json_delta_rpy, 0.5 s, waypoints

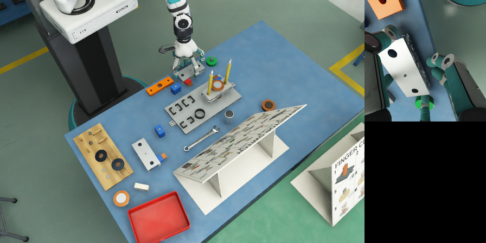R 414 256 23, 10 -1 -100, -20 98 -3, 96, tips 0 -75 147, 16 -5 147, 12 16 147, -43 59 147, -68 -22 147. Base. Camera 1035 -326 1025, -36 33 -87, 67 74 0

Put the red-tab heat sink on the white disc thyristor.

{"arm": {"position": {"x": 0.0, "y": -0.1, "z": 0.0}, "grip": 0.56, "thumb": {"thumb_x": 0.0, "thumb_y": 0.4, "thumb_z": 0.0}, "index": {"index_x": -10.8, "index_y": 3.5, "index_z": -0.2}, "middle": {"middle_x": -6.8, "middle_y": -9.1, "middle_z": -0.7}, "ring": {"ring_x": -0.2, "ring_y": -0.4, "ring_z": 0.0}, "little": {"little_x": -0.4, "little_y": 0.0, "little_z": 0.0}}, "base": {"forward": 0.3, "left": 0.2, "turn_left": 0.0}}
